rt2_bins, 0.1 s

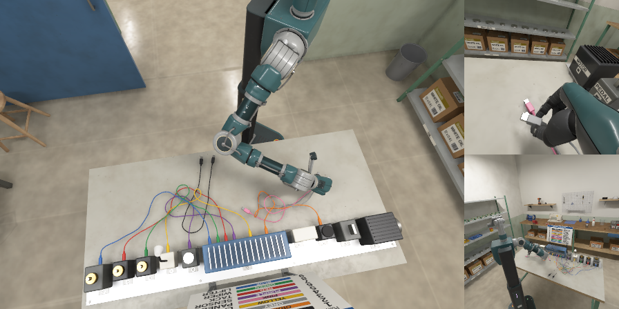R 409 -293 76, -8 40 -91, 98 19 0, 5, tips 16 31 125, 16 57 126, 7 45 63, -10 42 56, -22 41 51. Base. Camera 224 -774 1142, -19 34 -92, 87 50 1

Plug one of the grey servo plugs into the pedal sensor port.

0 133 126 132 128 128 108 255 129 129 128 128 126 128 128 128 128 128 128 128 128 128 128 128 128 128
